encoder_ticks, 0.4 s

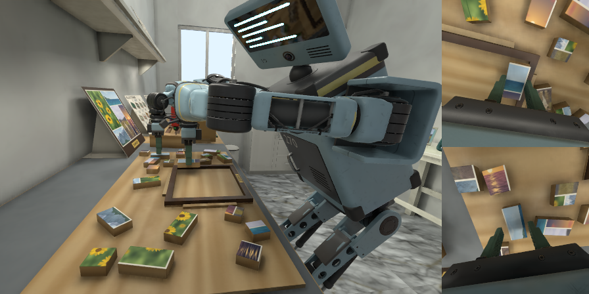R joints 141 28 -124 72 -66 73 30, 629 -236 50, 1 0 -100, -10 100 0, 52. L joints 125 3 -91 81 93 -90 79, 497 -57 59, -1 1 -100, 1 -100 -1, 38. Torso joints 338. Base. Camera 488 651 291, -15 -96 -25, -99 14 4
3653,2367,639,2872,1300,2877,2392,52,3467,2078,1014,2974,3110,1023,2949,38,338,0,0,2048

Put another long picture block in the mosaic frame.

3636,2370,635,2884,1290,2860,2401,33,3451,2077,1006,2974,3095,1035,2949,30,338,0,0,2048
